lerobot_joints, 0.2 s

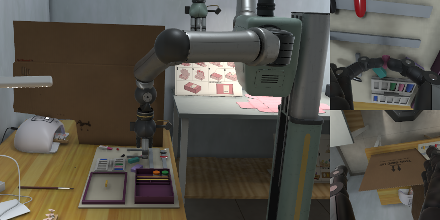R joints 9 135 43 139 -72 65 76, 279 -251 433, 0 0 -100, 0 100 0, 126, tips 0 -75 145, 23 74 147, 0 74 147, -23 74 147. L joints 94 32 -115 108 -65 -3 80, 470 139 33, 0 -4 -100, -9 100 -4, 4, tips 0 12 128, 23 -91 137, 0 -10 130, -23 -91 138. Torso joints 684. Base. Camera 385 1426 565, 1 -96 -27, -100 -2 3
{"right_j1.pos": 9.3, "right_j2.pos": 134.9, "right_j3.pos": 42.6, "right_j4.pos": 138.9, "right_j5.pos": -71.6, "right_j6.pos": 64.6, "right_j7.pos": 75.6, "right_grip.pos": 100, "right_thumb_x.pos": 0.0, "right_thumb_y.pos": -75.3, "right_thumb_z.pos": 145.1, "right_index_x.pos": 23.0, "right_index_y.pos": 73.6, "right_index_z.pos": 146.7, "right_middle_x.pos": 0.0, "right_middle_y.pos": 73.6, "right_middle_z.pos": 146.7, "right_ring_x.pos": -23.0, "right_ring_y.pos": 73.6, "right_ring_z.pos": 146.7, "left_j1.pos": 94.0, "left_j2.pos": 31.7, "left_j3.pos": -115.3, "left_j4.pos": 107.8, "left_j5.pos": -64.7, "left_j6.pos": -3.0, "left_j7.pos": 79.7, "left_grip.pos": 3, "left_thumb_x.pos": 0.0, "left_thumb_y.pos": 12.5, "left_thumb_z.pos": 128.2, "left_index_x.pos": 23.0, "left_index_y.pos": -91.4, "left_index_z.pos": 137.4, "left_middle_x.pos": 0.0, "left_middle_y.pos": -9.6, "left_middle_z.pos": 130.2, "left_ring_x.pos": -23.0, "left_ring_y.pos": -90.9, "left_ring_z.pos": 137.7, "t1.pos": 684.0, "forward.pos": 0.0, "left.pos": 0.0, "turn_left.pos": 0.0}

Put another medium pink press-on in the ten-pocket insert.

{"right_j1.pos": 9.4, "right_j2.pos": 134.8, "right_j3.pos": 42.6, "right_j4.pos": 138.9, "right_j5.pos": -71.6, "right_j6.pos": 64.7, "right_j7.pos": 75.5, "right_grip.pos": 100, "right_thumb_x.pos": 0.0, "right_thumb_y.pos": -75.3, "right_thumb_z.pos": 145.1, "right_index_x.pos": 23.0, "right_index_y.pos": 73.6, "right_index_z.pos": 146.8, "right_middle_x.pos": 0.0, "right_middle_y.pos": 73.6, "right_middle_z.pos": 146.8, "right_ring_x.pos": -23.0, "right_ring_y.pos": 73.6, "right_ring_z.pos": 146.8, "left_j1.pos": 93.8, "left_j2.pos": 29.6, "left_j3.pos": -114.9, "left_j4.pos": 98.1, "left_j5.pos": -64.6, "left_j6.pos": 0.8, "left_j7.pos": 73.0, "left_grip.pos": 1, "left_thumb_x.pos": 0.0, "left_thumb_y.pos": 11.1, "left_thumb_z.pos": 128.2, "left_index_x.pos": 23.0, "left_index_y.pos": -91.4, "left_index_z.pos": 137.3, "left_middle_x.pos": 0.0, "left_middle_y.pos": -7.3, "left_middle_z.pos": 129.3, "left_ring_x.pos": -23.0, "left_ring_y.pos": -91.8, "left_ring_z.pos": 137.3, "t1.pos": 683.6, "forward.pos": -0.1, "left.pos": 0.1, "turn_left.pos": 0.0}
